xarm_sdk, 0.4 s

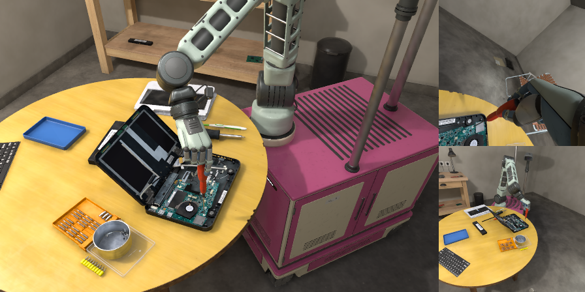R 701 301 943, 6 11 -99, -4 99 11, 3, tips 14 33 104, 16 62 108, 4 35 52, -8 32 49, -18 32 45. Camera 917 862 1523, -32 -68 -66, -91 42 0
arm.set_servo_cartesian([701.1, 301.3, 942.5, 173.6, 3.7, -177.9])
arm.set_gripper_position(33)
arm.move_thumb(14.5, 33.0, 104.0)
arm.move_index(15.9, 62.3, 107.8)
arm.move_middle(4.5, 35.2, 52.2)
arm.move_ring(-8.1, 31.8, 49.4)
arm.move_little(-17.6, 32.0, 45.4)

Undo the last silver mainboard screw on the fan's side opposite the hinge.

arm.set_servo_cartesian([704.3, 302.7, 940.5, 173.7, 3.1, -153.0])
arm.set_gripper_position(0)
arm.move_thumb(14.8, 44.8, 99.5)
arm.move_index(15.9, 49.7, 105.8)
arm.move_middle(3.5, 32.7, 55.7)
arm.move_ring(-8.3, 31.7, 49.7)
arm.move_little(-17.1, 32.0, 45.4)
